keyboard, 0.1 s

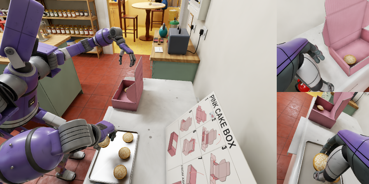R -143 500 303, -7 100 2, 43 2 90, 44, tips 15 17 125, 21 75 125, 4 76 125, -13 70 121. L -89 453 868, -14 94 -31, -92 0 39, 64, tips 15 -7 125, 21 -86 125, 4 -86 125, -13 -86 122. Base. Camera 593, 0 63 78, 100 0 0

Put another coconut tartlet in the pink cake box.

R> a2 r1 w28 e6 x15
